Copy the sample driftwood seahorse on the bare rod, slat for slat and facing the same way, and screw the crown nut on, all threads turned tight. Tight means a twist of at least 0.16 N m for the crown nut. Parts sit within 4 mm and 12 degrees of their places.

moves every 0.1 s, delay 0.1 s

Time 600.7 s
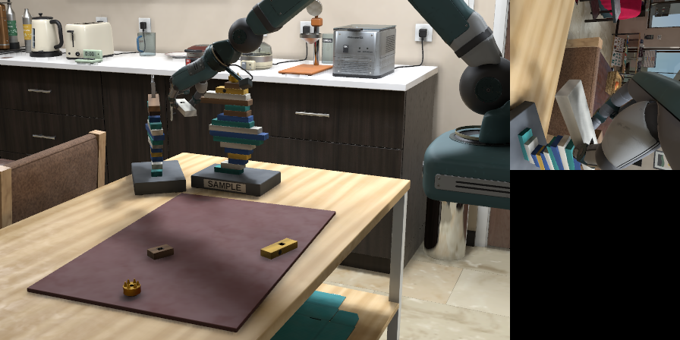C516 R454565647478574564406500467012t515527624i516564625m506545563e564483597

R471467542500504501500
R471470542500504501500
R473475539501503501500
R476482536501503501500
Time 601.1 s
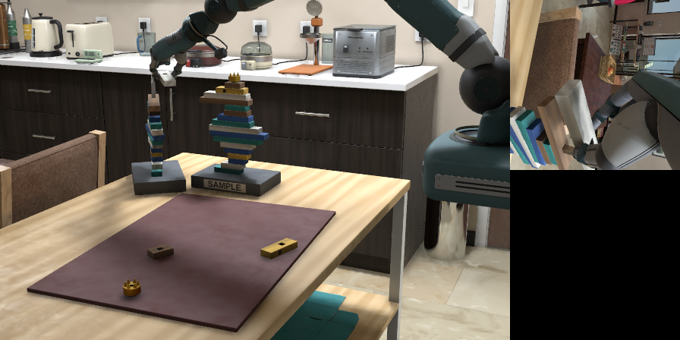C516 R442551665482574565404500473012t515527624i516564625m506545563e555495605

R482494527
R488504518501501501500
R494505510
hold
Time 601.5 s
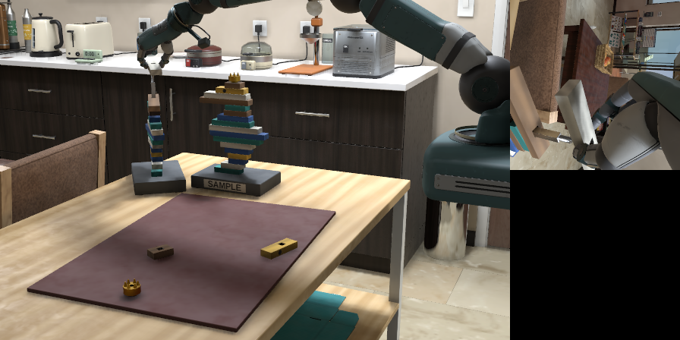C516 R435550675484574565403500475012t515527624i516564625m506545563e549505609

hold
hold
hold
R498502500497502500500
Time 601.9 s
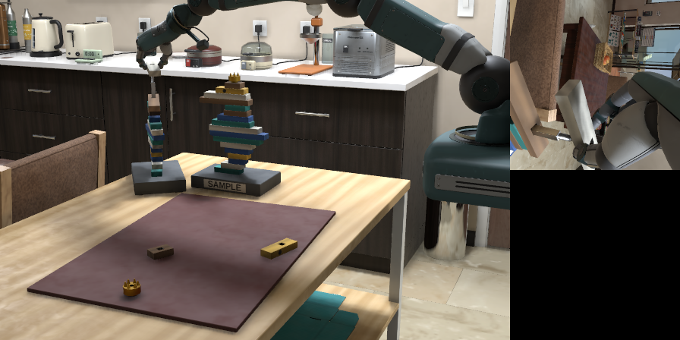C516 R435550676483573566403500476012t515527624i516564625m506545563e549506610

R498504501494504499500
R498505501
R500504500
R501505499500500500500
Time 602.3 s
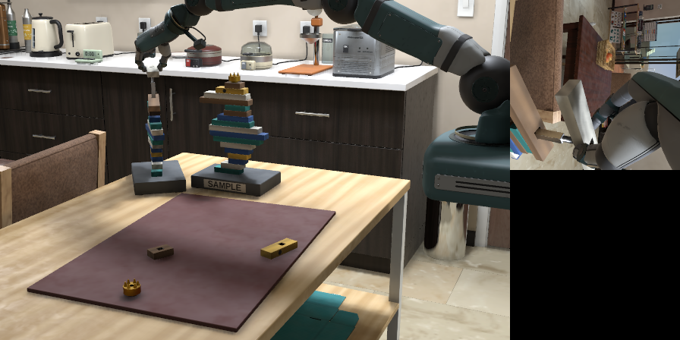C516 R434552676486577562402499479012t515527624i516564625m506545563e547510611

R500508500
R499512500
R500515500
R501514500
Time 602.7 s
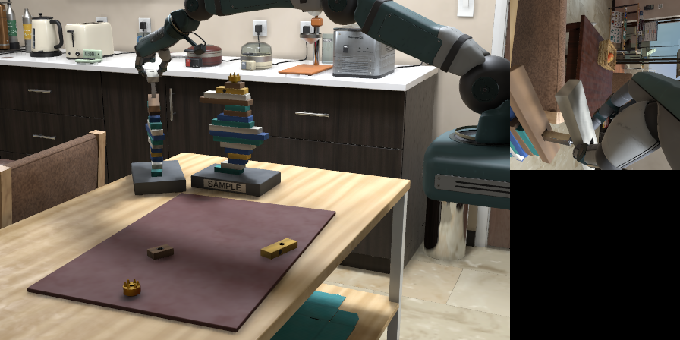C516 R434556676486577562402500479012t515527624i516564625m506545563e547510611

R501512500
R500507500
hold
hold
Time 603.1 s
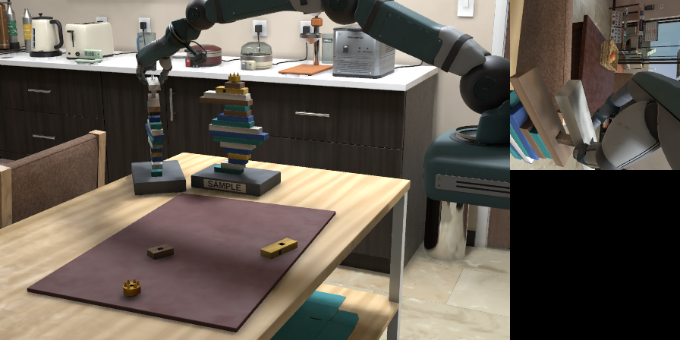C516 R434560676486577562402499479012t515527624i516564625m506545563e547510611

hold
R500514500500500501500
R500524500
R500521500500500501500
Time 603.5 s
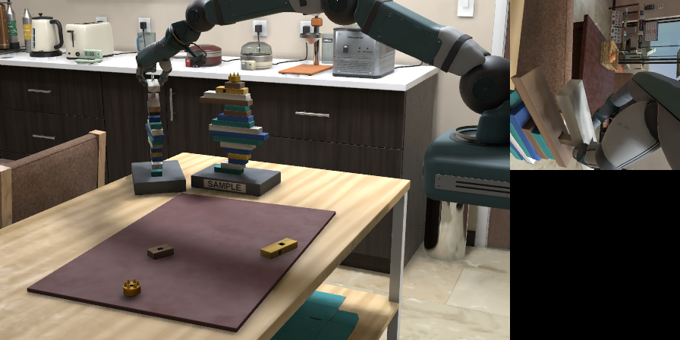C516 R434562676486577562402499479012t515527624i516564625m506545563e547510611

R500510500
R500503500
hold
hold
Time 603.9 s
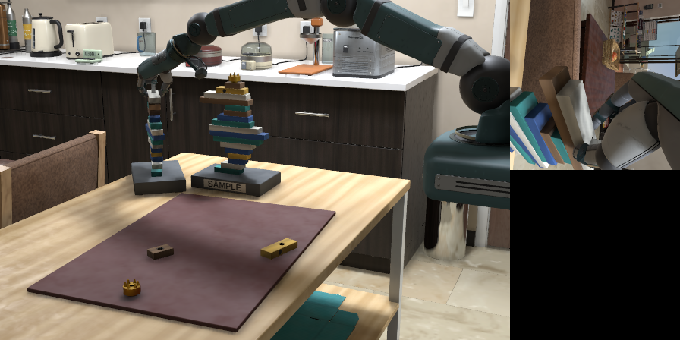C516 R434568676485577563402498479013t515527624i516565625m506545563e547511611

Rt501511497i501490497
Rt501500500i500499500
Rt500498500i500502500
Rt500496500i500504500
Rt500490500i500511500m500499503
R500500500t500487500i500514500m500499506
Rt500491500i500510500m500500506
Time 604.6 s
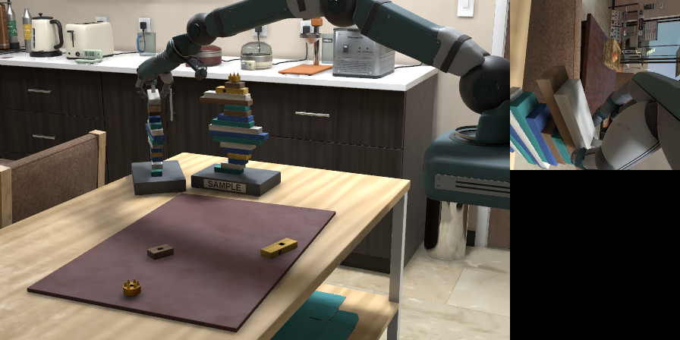C516 R434568676485577563402498479027t515518625i515575625m506544566e547511611

Rt500496500i500504500m500500506
Rm500500505
hold
Rm500500502
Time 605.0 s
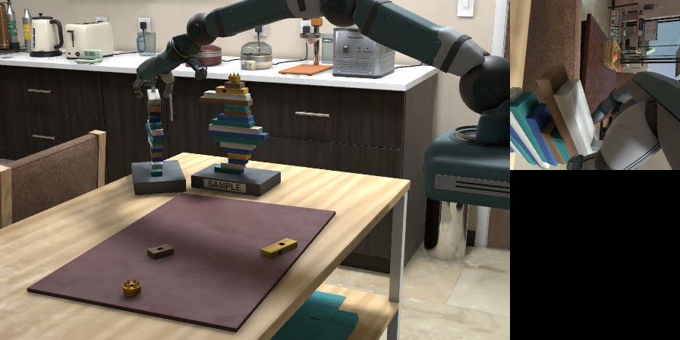C516 R434568676485577563402498479033t515513624i515580625m506544572e547511611

hold
R502497494m500500501
R504492484500499500500
R508487471499498500500
R514486461497498500500
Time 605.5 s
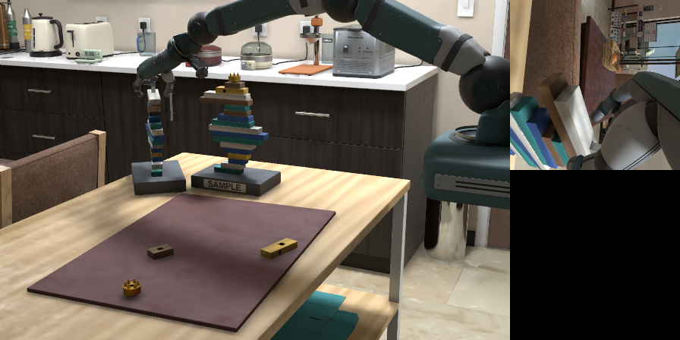C516 R435566671484577562403498478033t515513624i515580625m506544574e549504608

R519488453495499501500
R523492447493499501500
R526497444491500501500
R529502444490501500500
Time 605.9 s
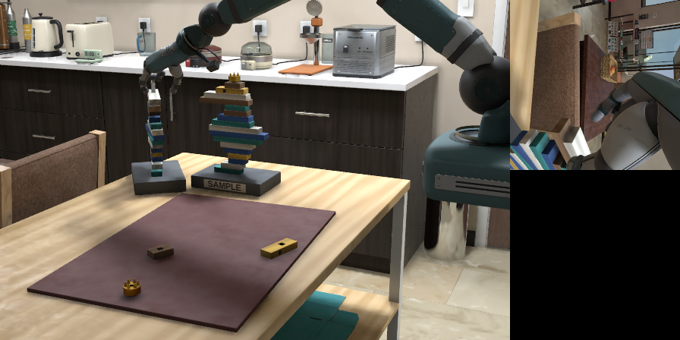C516 R444562650481581556403494476033t515513624i515580625m506544574e560487597

R530506445489502500500
R531509446488503500500
R532513447487504500500
R533516448487504499500
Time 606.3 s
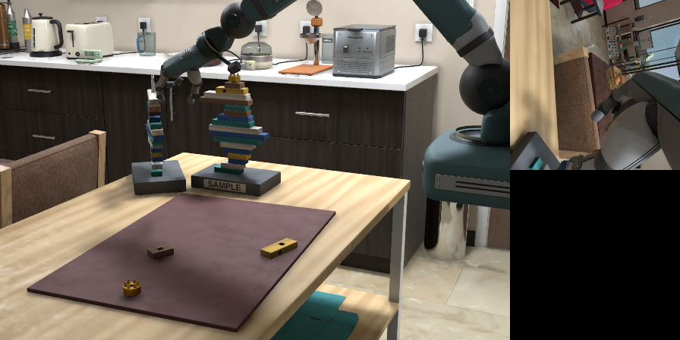C516 R456564629482588545403490480033t515513624i515580625m506544574e568479590

R533518449487504499500
R533520450487505499500
R534522451486505498500
R534524452487505498500
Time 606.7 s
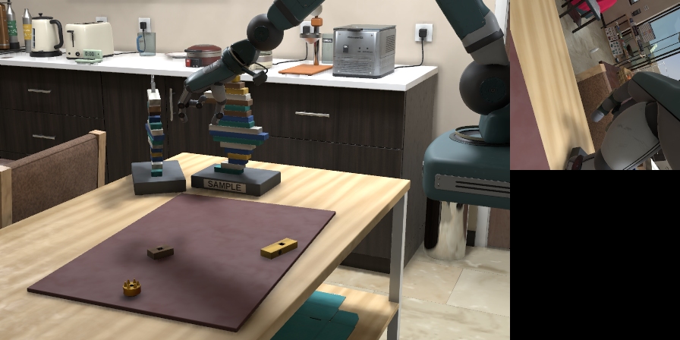C516 R471572607484595529402487488033t515513624i515580625m506544574e577473584

R533526454487505498500
R533528455487505497500
R534530455487505496500
R533531456488504497500
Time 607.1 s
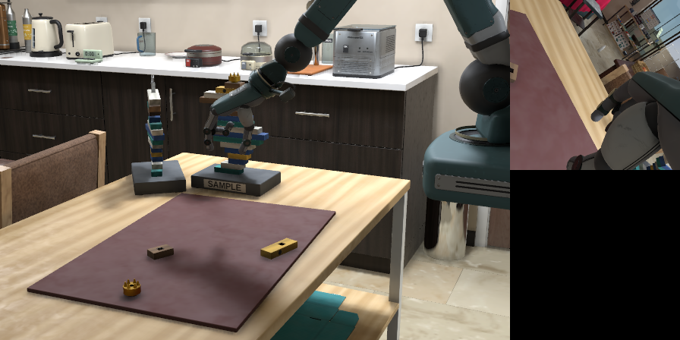C516 R486583587489599511401489498033t515513624i515580625m506544574e581470579

R533534457488504497500
R532536458488504496500
R530537462489503496500
R526536468491503496500
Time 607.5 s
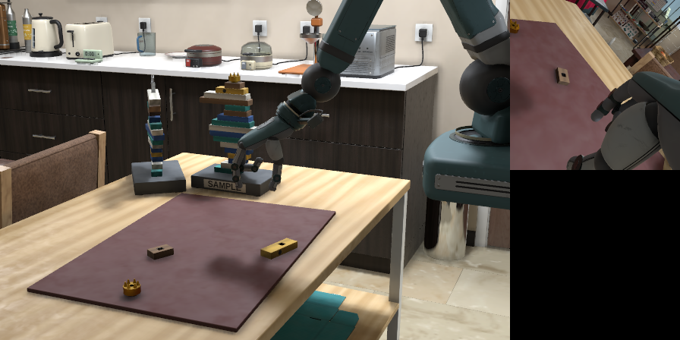C516 R501598568494600494400494506033t515513624i515580625m506544574e578472575

R520534475493502497500
R512529483496501498500
R507521490
R503509496499500500500
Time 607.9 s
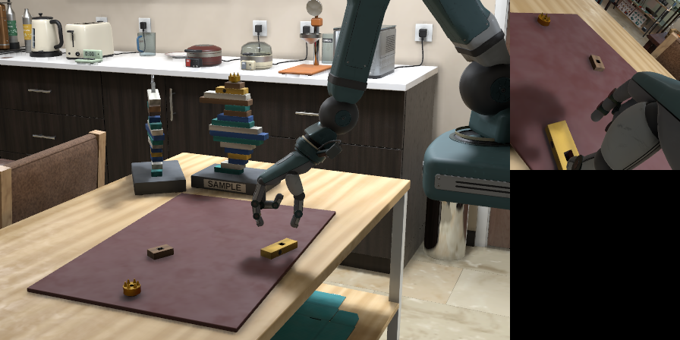C516 R510614557498599484400500510033t515513624i515580625m506544574e566479570

hold
hold
hold
hold
R499508500
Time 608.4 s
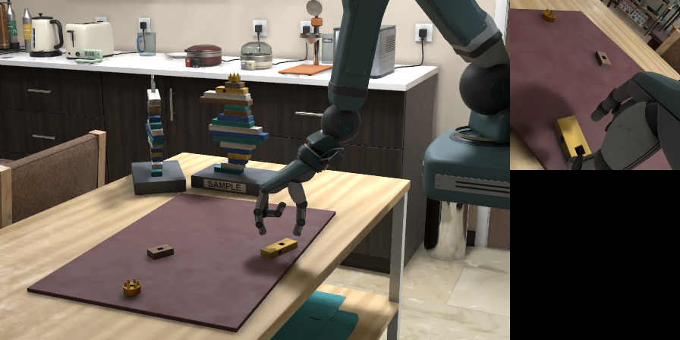C516 R511615557498599483400499510033t515513624i515580625m506544574e565479569

R499517499
R500520499
R500516500
R501508501
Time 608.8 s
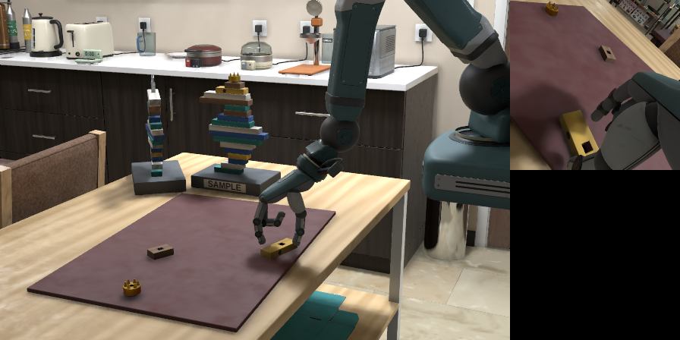C516 R511622556498599483400500510033t515513624i515580625m506544574e558485568

hold
R500500500
hold
Rt500506500i499494500
Rt500512500i499488500
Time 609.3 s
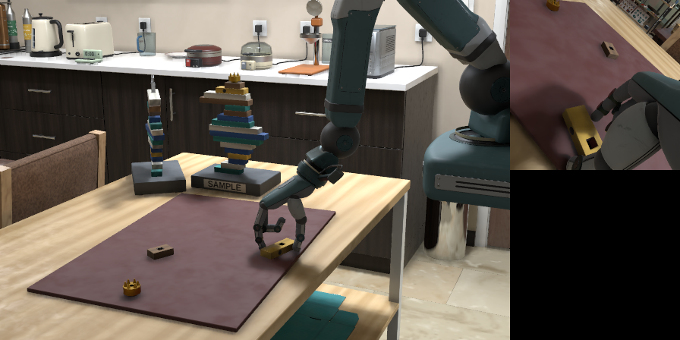C516 R511623556498599483400499510033t515514624i515579625m506544574e558485568

Rt500512500i500488500
Rt501503500i501497500
Rt501514497i502487497m500500498
Rt502523493i503477493m500500497
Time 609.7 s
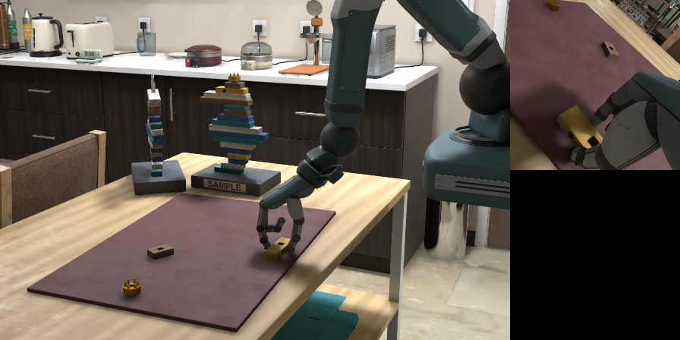C516 R511623556498599483400499510017t515524625i515569625m506544574e558485568

R500500500501499500500t502524492i503477492m500500497
R500500499508489500500t502520494i503481494m500500497
R500500497516478500500t502516495i503484495m500500497
R500500496519473501500t501513496i501486496m500500497
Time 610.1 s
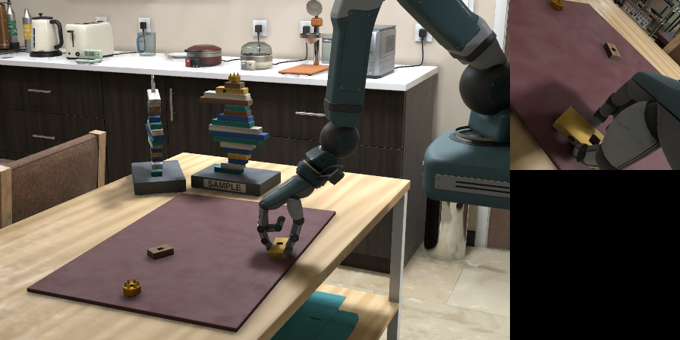C516 R511623556499600491400499498012t515528624i516565625m507544570e558485568

R501500496519472503500t501511497i500488497m500500497
R502500496519471506500t501509498i501490498m500500497
R503501497519471508500t501508498i502492498m500500497
R504502497520472511500t500507499i501493498m500500497
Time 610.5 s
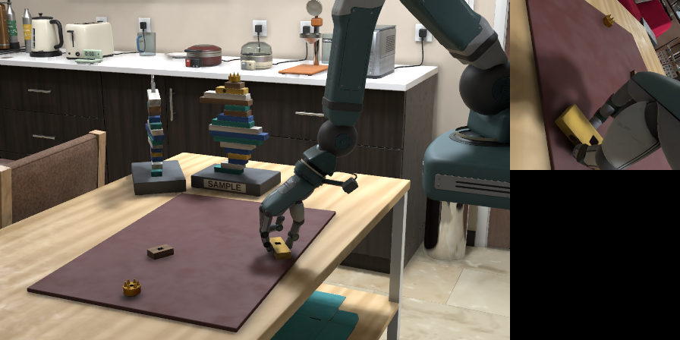C516 R511623556490598519410499456012t515527624i515565625m507544566e559485565

R504502497520472515500t500505499i500495498m500500497
R505503498522471521500i500495499m500501498
R506504499522473524500
R504503499514484517500t501506499i501494499
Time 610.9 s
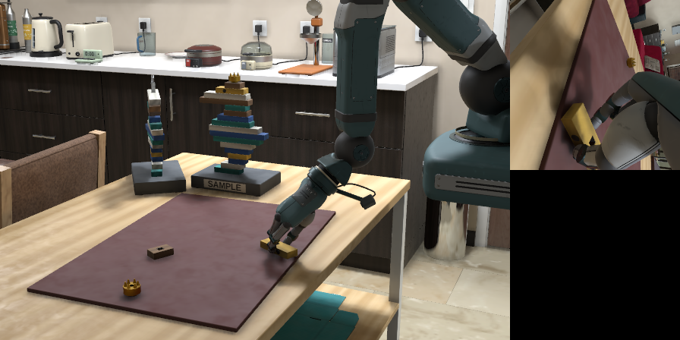C516 R511623556454581537437499422013t515527624i515566625m507545563e552492561

hold
R500500500501499501500
Rt500506499
Rt500505499m500500501
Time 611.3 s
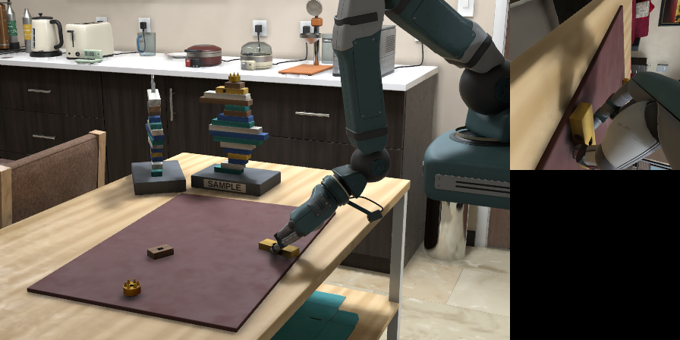C516 R512623555442572538445500417013t516527624i515566625m507545563e550495560

R499498501t500507499i501493499m500500502
R495491505500502500500t501513497i502487497
R490482510500503500500t501520494i503481494
R481476516500505500500i503480493m500500499
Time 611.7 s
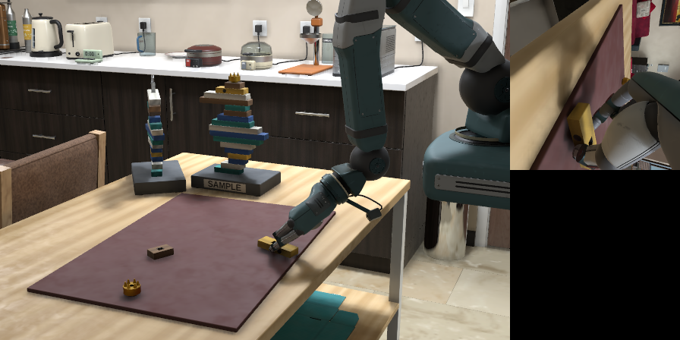C516 R511622556443572539444500417013t515527624i515565625m507545564e552493561

R473473523500508500500t501521494i503479493
R467471529500509500500
R464469533500510500500t502521494m500500499
R462469536500510500500
